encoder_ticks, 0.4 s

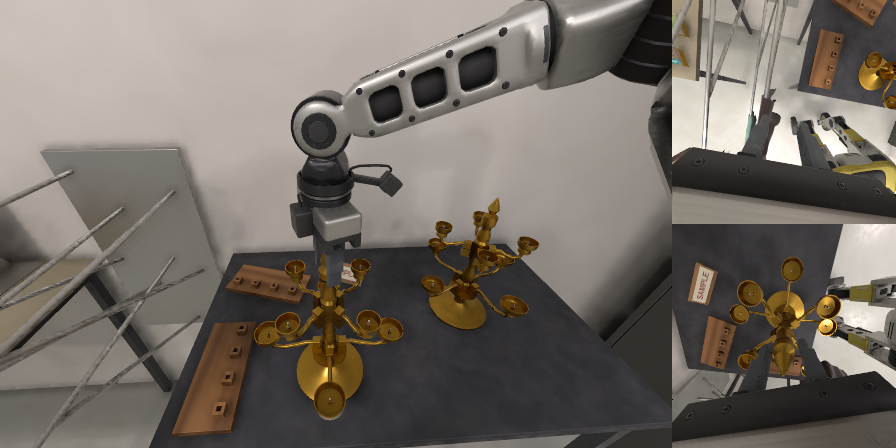R joints 133 29 -128 109 123 -68 148, 402 -126 289, 1 0 -100, -100 -5 -1, 39. L joints 116 78 -83 126 108 -103 31, 335 297 370, 19 -7 -98, -34 -94 0, 38. Torso joints 464. Base. Head -21 33. Camera 123 -32 558, 78 -30 -54, -36 -93 0
3566,2382,594,3289,3443,1270,3734,39,3370,2937,1101,3476,3276,881,2398,38,464,0,0,2048,1809,2422

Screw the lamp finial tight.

3494,2422,682,3284,3386,1206,3237,39,3370,2938,1101,3477,3275,882,2398,38,465,0,0,2048,1809,2422
